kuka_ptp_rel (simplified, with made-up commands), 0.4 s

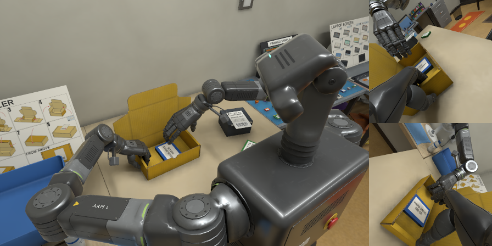R joints 81 36 -79 107 81 -56 -30, 470 -17 890, 31 1 -95, -6 100 -1, 96, tips 15 -12 123, 21 106 124, 4 106 126, -13 107 122, -28 100 104. L joints 77 47 -85 85 119 -63 -73, 479 160 807, -1 -9 -100, 14 99 -9, 4, tips 15 -38 123, 21 -57 125, 3 -57 125, -12 -55 121, -27 -55 109. Torso joints 242. Base. Camera -134 380 1566, 63 -43 -65, -54 -84 2

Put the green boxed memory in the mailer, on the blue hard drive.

R: PTP_REL {A1 -1.54, A2 13.34, A3 1.71, A4 5.25, A5 14.68, A6 -4.33, A7 -15.86}
L: GRIP(0.0)
